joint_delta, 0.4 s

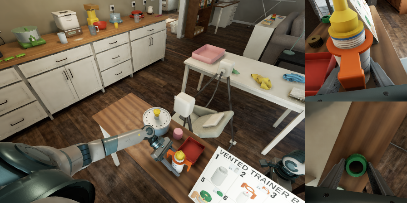R joints 80 35 -125 85 -96 49 -40, 605 -281 27, 0 0 -100, 100 9 0, 59. L joints 17 33 -39 85 -84 64 -86, 485 91 20, -7 -85 -53, -100 9 0, 61. Torso joints 873. Base. Camera 127 43 804, 63 38 -68, 52 -85 0

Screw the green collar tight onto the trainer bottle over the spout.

R558445513531534551447494 L500500500500500500501488 B500500500
